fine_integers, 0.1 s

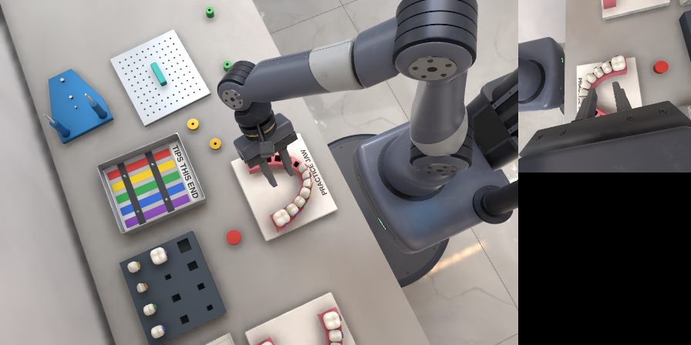R 367 -83 964, -10 60 -80, 99 16 0, 32. Base. Camera 512 128 1868, -11 -25 -96, -91 41 0
36705,-8323,96401,-16787,-19713,-5633,3168,0,0,0

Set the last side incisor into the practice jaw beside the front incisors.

42728,-6963,96963,-17068,-19516,-5722,3168,-14,-7,4
